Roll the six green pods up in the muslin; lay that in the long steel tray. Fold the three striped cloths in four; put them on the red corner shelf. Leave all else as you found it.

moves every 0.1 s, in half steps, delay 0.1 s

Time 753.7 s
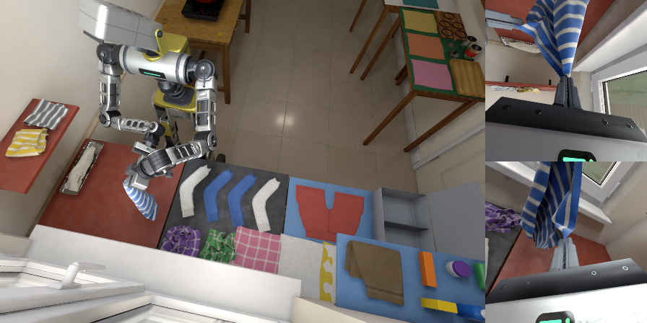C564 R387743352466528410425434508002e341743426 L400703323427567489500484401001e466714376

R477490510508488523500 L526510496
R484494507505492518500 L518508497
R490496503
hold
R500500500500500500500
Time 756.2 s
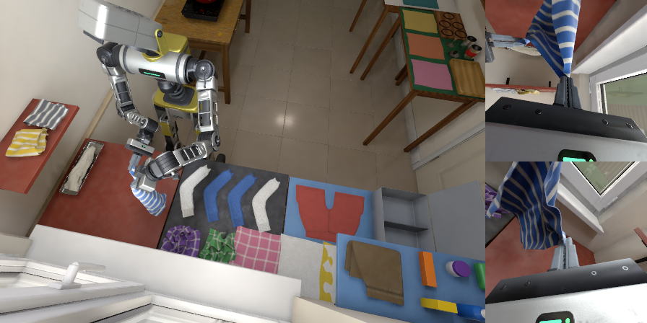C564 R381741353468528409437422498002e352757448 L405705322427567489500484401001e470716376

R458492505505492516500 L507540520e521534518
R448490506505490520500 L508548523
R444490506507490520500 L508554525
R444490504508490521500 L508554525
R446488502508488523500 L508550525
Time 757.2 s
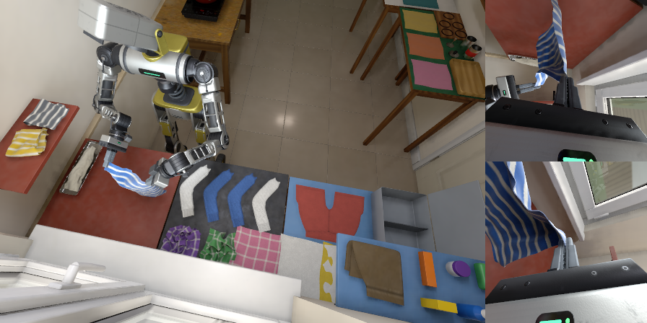C564 R357735354476530408476406476002e323749450 L408729334427567489500484401001e479735389

R483486489508490521500 L497516510
R487492493505492514500 L498510506
R494494496503496508500 L498504504
hold
L500500500
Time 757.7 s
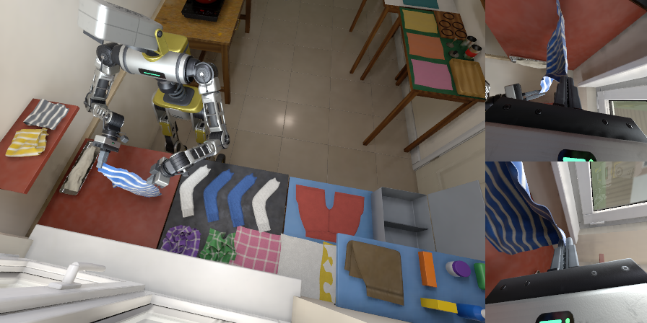C564 R353732352478531408492405470002e317744447 L407732337427567489500484401001e479737392

hold
hold
hold
hold
hold
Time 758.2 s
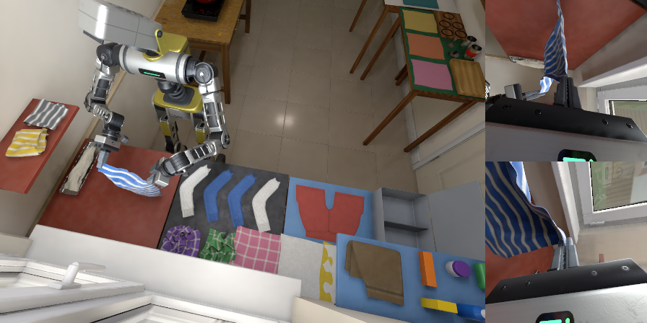C564 R353732352478531408492405470002e317744447 L408732336427567489500484401001e479737392

hold
hold
hold
hold
hold
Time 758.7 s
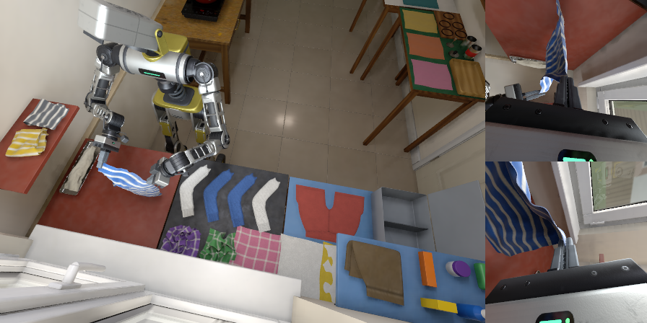C564 R353732352478531408492405470002e317744447 L408732336427567489500484401001e479737392

hold
hold
hold
hold
hold
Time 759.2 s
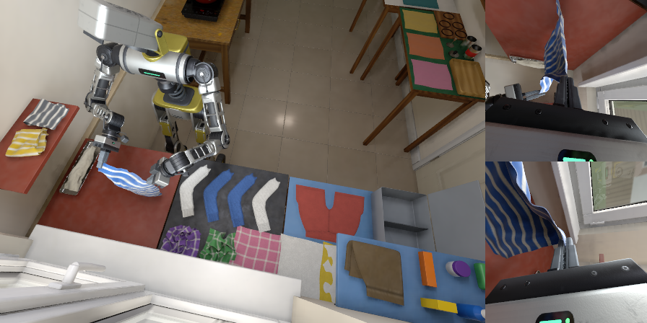C564 R353732352478531408492405470002e317744447 L408732336427567489500484401001e479737392

hold
hold
hold
hold
hold
R495502490500502500500 L497498490500498500500
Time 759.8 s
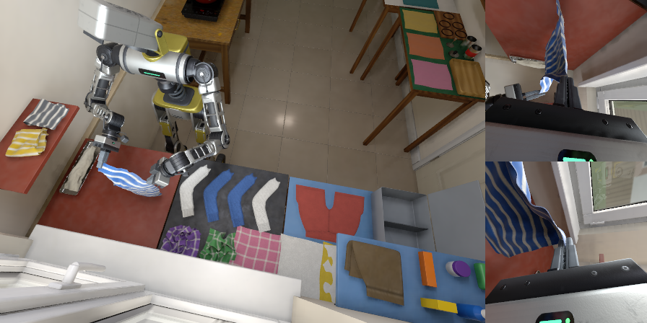C564 R353732352478531408492405470002e317744447 L408732336427567489500484401001e479737392

R492506479500504500500 L495498480498498500500
R488508469500506500500 L490498471496498498500
R485508461500510500500 L487496465496498498500
R485508459500510500500 L487496463496498498500
R485510459500508500500 L489498461496498496500
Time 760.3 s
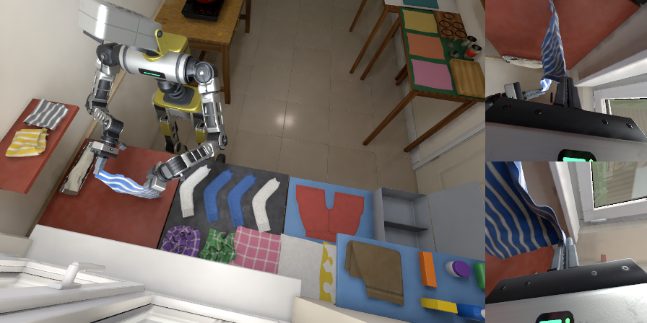C564 R350734344472531409490405471002e319744443 L405731329428568486501481402001e477735389

R485512459500506500500 L489500461
R487514461500504500500 L489504463498498500500
R490518467 L490510467
R492524477 L492516477
R500526502500498500500 L500522502
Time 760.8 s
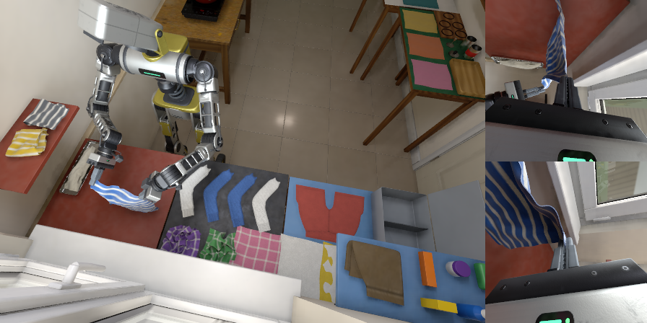C564 R347738334468531410489405471002e323743438 L402732319429568484502479402001e472730384

R508528525502498500500 L508526525
R511526535504496498500e486506527 L511526537498498498500
R509526535504496498500 L509524537
R507526536504496498500 L509526537498500498500
R508526533506496498500 L509526535498500498500
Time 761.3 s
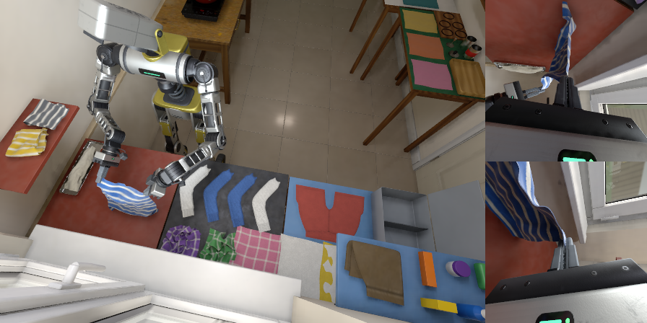C564 R349745341471534410488406468002e321745443 L404739327430569482503478402001e475736390

R508528533506496496500 L509528535
R506530534506496496500 L508528533500500498500
R506530532506494498500 L508530533498498498500
R508530529506494498500 L506530534498498498500
R508530531504496496500 L508530533498500498500
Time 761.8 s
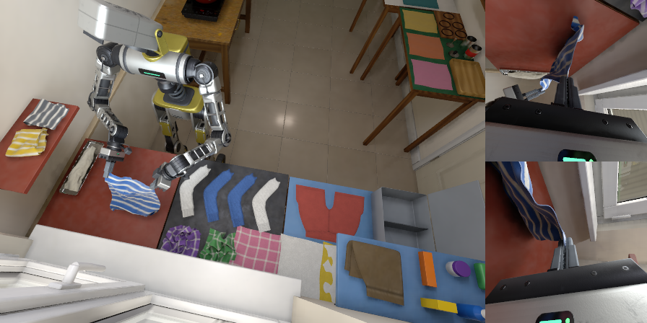C564 R351753350477539411487408463002e318746452 L406748337431570480504476403001e480743398

R506528532504496496500 L506528532498500498500
R506522524504496498500 L506522526
R503516516504496500500 L503516518
R503508508 L503508508
R500502502
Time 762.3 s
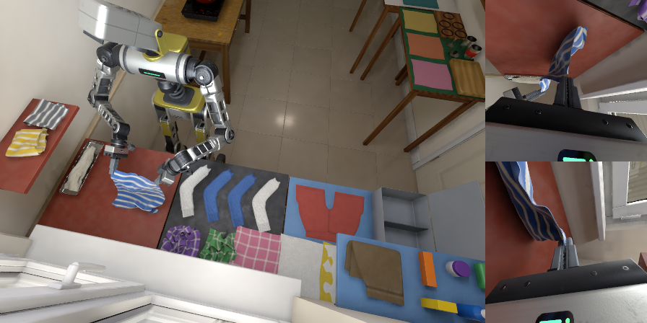C564 R352759356481543412486410459002e316747459 L408753343432570479504475403001e484747406

hold
hold
hold
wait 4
R503506508502500498500 L501508508500500498500
R505514516504498498500 L503516516498498498500
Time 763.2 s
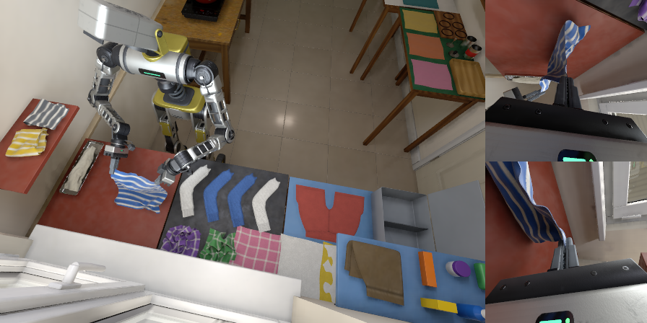C564 R352759356481543412486410459002e316747459 L408753343432570479503475403001e484748406

R506520524504496498500 L506524526498498498500
R506526530504494496500 L508530531e522510530
R506528532506494496500 L508532533498500498500
R506528532506496496500 L508532533
R508526531506496496500 L506530534498498498500
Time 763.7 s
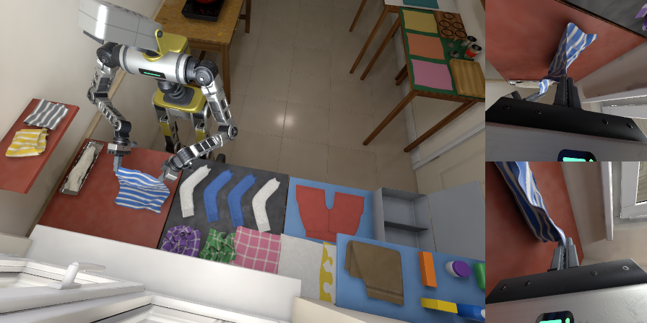C564 R354765363486547413485412455002e314746465 L410760350433571478504473404001e489750413

R508528531506494498500 L506530534
R508528531506494498500 L508532533498500498500
R506526532506496496500 L508532533498500496500
R506528532506496496500 L506532534
R506528532506494496500 L508532531498498498500
